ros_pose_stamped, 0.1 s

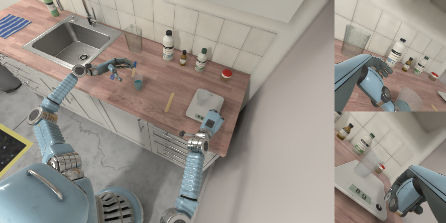R 759 241 54, 34 16 -93, 70 61 37, 0, tips 27 85 84, 18 98 131, 7 70 88, -10 64 80, -23 62 71. L 400 659 100, 64 -64 -42, -71 -71 0, 108, tips 16 -26 126, 25 -152 127, 7 -152 127, -11 -153 122, -27 -154 104. Camera 382 -69 806, 19 48 -85, 95 -32 3
right_pose: {position: {x: 0.7594, y: 0.2410, z: 0.0543}, orientation: {x: 0.415, y: 0.889, z: 0.149, w: 0.124}}
right_gripper: {position: 0.0000}
right_thumb: {thumb_x: 0.0270, thumb_y: 0.0855, thumb_z: 0.0835}
right_index: {index_x: 0.0180, index_y: 0.0978, index_z: 0.1306}
right_middle: {middle_x: 0.0070, middle_y: 0.0702, middle_z: 0.0882}
right_ring: {ring_x: -0.0098, ring_y: 0.0638, ring_z: 0.0798}
right_little: {little_x: -0.0228, little_y: 0.0620, little_z: 0.0710}
left_pose: {position: {x: 0.3997, y: 0.6586, z: 0.0996}, orientation: {x: 0.779, y: -0.323, z: 0.496, w: 0.206}}
left_gripper: {position: 0.1080}
left_thumb: {thumb_x: 0.0159, thumb_y: -0.0256, thumb_z: 0.1265}
left_index: {index_x: 0.0248, index_y: -0.1521, index_z: 0.1273}
left_middle: {middle_x: 0.0066, middle_y: -0.1525, middle_z: 0.1272}
left_ring: {ring_x: -0.0111, ring_y: -0.1532, ring_z: 0.1224}
left_little: {little_x: -0.0273, little_y: -0.1542, little_z: 0.1044}

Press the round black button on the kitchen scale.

right_pose: {position: {x: 0.7596, y: 0.2408, z: 0.0542}, orientation: {x: 0.415, y: 0.889, z: 0.149, w: 0.124}}
right_thumb: {thumb_x: 0.0230, thumb_y: 0.0815, thumb_z: 0.0825}
right_index: {index_x: 0.0181, index_y: 0.0920, index_z: 0.1283}
right_middle: {middle_x: 0.0070, middle_y: 0.0693, middle_z: 0.0852}
right_ring: {ring_x: -0.0098, ring_y: 0.0628, ring_z: 0.0728}
right_little: {little_x: -0.0218, little_y: 0.0610, little_z: 0.0640}
left_pose: {position: {x: 0.3999, y: 0.6585, z: 0.0995}, orientation: {x: 0.779, y: -0.323, z: 0.496, w: 0.206}}
left_thumb: {thumb_x: 0.0158, thumb_y: -0.0249, thumb_z: 0.1263}
left_index: {index_x: 0.0247, index_y: -0.1521, index_z: 0.1274}
left_middle: {middle_x: 0.0065, middle_y: -0.1523, middle_z: 0.1269}
left_ring: {ring_x: -0.0110, ring_y: -0.1525, ring_z: 0.1223}
left_little: {little_x: -0.0272, little_y: -0.1543, little_z: 0.1044}
